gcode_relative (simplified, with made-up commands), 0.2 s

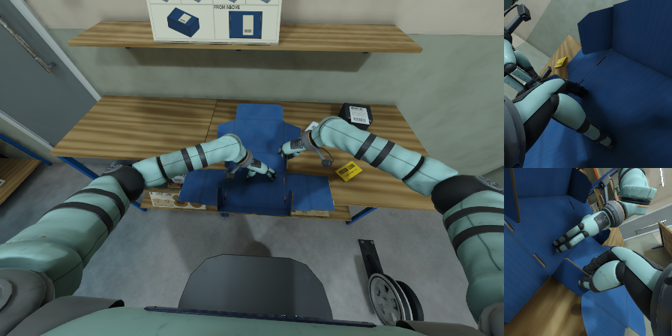R 528 -103 858, 26 1 -96, 2 100 1, 0, tips 13 34 104, 18 45 105, 3 45 105. L 465 -3 793, 0 -2 -100, -3 100 -2, 81, tips 13 10 103, 18 -89 104, 4 -93 105. Base. Head 3 49. Camera 132 4 1363, 56 4 -83, 6 -100 -1

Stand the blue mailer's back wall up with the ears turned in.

T1 G91 G1 X-14.6 Y1.2 Z2.2 A0.1 B-2.7 C0.4 S0.0
T2 G91 G1 X-0.2 Y0.5 Z-0.3
T2 M100 (middle) -0.3 1.5 0.6
